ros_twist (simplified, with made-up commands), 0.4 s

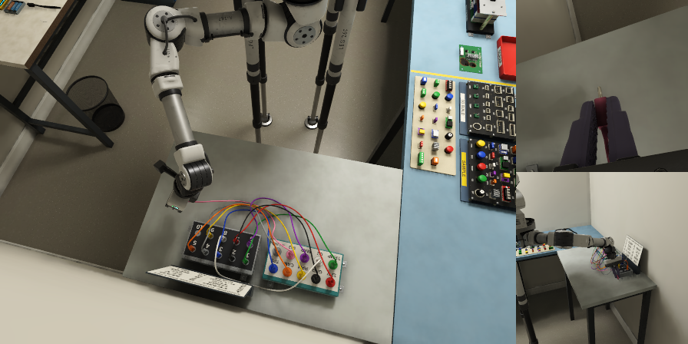R 687 -350 73, 0 -50 -87, -97 21 -12, 11. Base. Camera 967 -36 952, -39 -7 -92, -6 100 -5

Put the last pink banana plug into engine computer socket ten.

twist: {linear: {x: 0.063, y: 0.044, z: 0.062}, angular: {x: 0.88, y: -0.38, z: -0.34}}
gripper: {position: 0.000}
cmd_vel: {linear: {x: 0.000, y: 0.000}, angular: {z: 0.000}}
